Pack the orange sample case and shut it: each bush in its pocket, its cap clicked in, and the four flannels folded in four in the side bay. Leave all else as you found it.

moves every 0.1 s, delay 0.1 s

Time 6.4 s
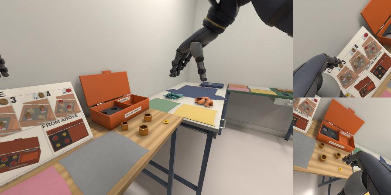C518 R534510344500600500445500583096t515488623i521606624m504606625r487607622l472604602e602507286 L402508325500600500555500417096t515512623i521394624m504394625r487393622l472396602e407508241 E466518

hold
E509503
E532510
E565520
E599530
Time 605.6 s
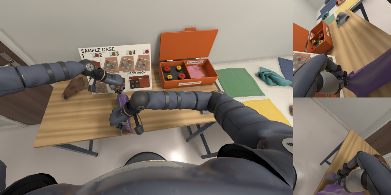C558 R469636295500600500402500483000t514539625i523546624m506551626r490543556l478541551e569600310 L460636346500600500402500482000t517460625i525450626m506454624r490457556l478458551e388555290 E492558

R478489490500501500500 L480489491500501500500e485492485
R477491490500501500500 L478492491500501500500e486494485
R477494490500501500500 L478495490e486496484
R476496490500501500500 L478496490499501500500e488498486
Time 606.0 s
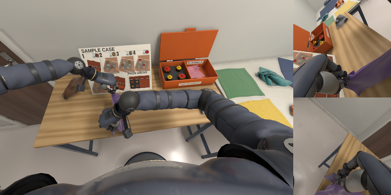C558 R459632291500600500401500484000t514539625i523546624m506551626r490543556l478541551e558600310 L451632342500600501401500484000t517460625i525450626m506454624r490457556l478458551e382553283 E492558

R476497490500501500500 L477496490499502500500e488498485
R476496490500501500500 L477496491
R476496489500501500500 L477496491500501500500
R477496489500501500500 L478496490500501500500
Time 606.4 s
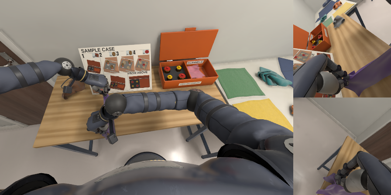C558 R449630287500600500401500485000t514539625i523546624m506551626r490543556l478541551e547600309 L442630338500600500401500485000t517459625i525450626m506454624r490457556l478458551e377552276 E492558

R480496491 L481496492
R484497493e484493501 L486497494
R492499496500501501500e492493503 L493499497
R498499499
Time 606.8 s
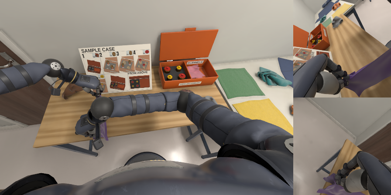C558 R441629283500600500401500486000t514539625i523546624m506551626r490543556l478541551e540598310 L434629335500600500401500486000t517459625i525450626m506454624r490457556l478458551e374552271 E492558

R501500500
hold
hold
hold
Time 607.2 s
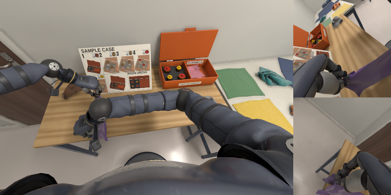C558 R441629283500600500401500487000t514539625i523546624m506551626r490543556l478541551e540598309 L434629335500600500401500486000t517459625i525450626m506454624r490457556l478458551e373552271 E492558

hold
hold
hold
R503506500 L503506501
